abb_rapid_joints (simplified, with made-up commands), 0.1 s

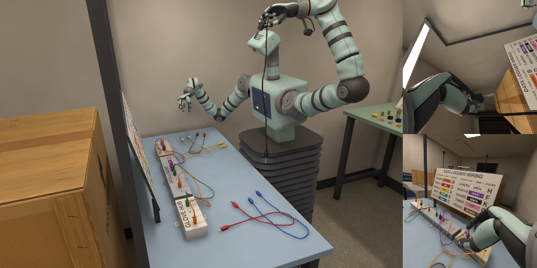R joints 26 33 23 123 112 -113 61, 440 -242 1058, 1 64 -77, 95 24 21, 14, tips 13 21 105, 13 58 105, 6 36 63. L joints 42 113 47 103 134 -93 5, 289 331 1507, 87 23 -44, -43 79 -43, 3, tips 14 -28 104, 14 -50 105, 5 -38 52. Torso joints 247. Base. Camera 760 1172 1535, -25 -88 -40, -95 29 -5
T_ROB_R: MoveAbsJ [25.7,32.6,23.3,123.2,111.9,-112.8,60.9], v10, fine, tool0;
T_ROB_R: g_MoveTo 13.8;
T_ROB_R: Set_thumb [12.7,20.9,104.7];
T_ROB_R: Set_index [13.1,58.2,105.2];
T_ROB_R: Set_middle [5.6,36.4,62.6];
T_ROB_L: MoveAbsJ [42.2,112.7,46.8,102.6,134.4,-92.7,5.5], v10, fine, tool0;
T_ROB_L: g_MoveTo 2.7;
T_ROB_L: Set_thumb [13.9,-28.4,104.0];
T_ROB_L: Set_index [13.8,-49.8,104.7];
T_ROB_L: Set_middle [5.4,-37.8,52.5];
Set_torso [247.3];
Set_base [0.0,0.0,0.0];

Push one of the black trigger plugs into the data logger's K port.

T_ROB_R: g_MoveTo 13.9;
T_ROB_R: Set_index [13.1,57.9,105.5];
T_ROB_R: Set_middle [5.6,36.5,62.7];
T_ROB_L: MoveAbsJ [41.2,115.2,45.9,100.8,134.2,-89.1,3.4], v100, fine, tool0;
T_ROB_L: g_MoveTo 0.0;
T_ROB_L: Set_thumb [15.5,-51.4,94.0];
T_ROB_L: Set_index [17.3,-29.4,95.2];
T_ROB_L: Set_middle [5.4,-37.8,52.4];
Set_base [0.0,0.1,0.0];
